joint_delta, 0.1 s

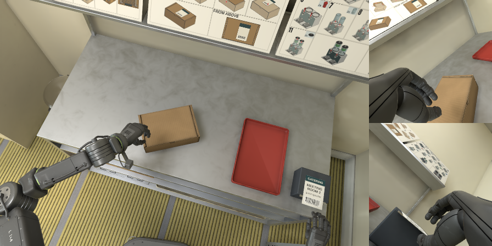R joints 141 146 -146 96 7 21 38, 380 -561 809, 83 -17 -54, 52 -11 84, 26, tips 13 20 104, 17 59 106, 4 59 105, -10 59 102, -23 61 92. L joints 61 44 -60 113 49 -59 46, 555 76 937, 15 -28 -95, -90 36 -24, 10, tips 13 -28 105, 18 -51 105, 3 -51 105, -11 -51 102, -23 -53 92. Torso joints 650. Base. Camera 256 -84 1829, 39 3 -92, 13 -99 2

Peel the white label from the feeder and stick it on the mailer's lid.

R496498503506506496498499t500500501i500499500r500500500l500499500 L505500501500504497500501t500500500i500500500m500500500r500500500 T497 B500500500
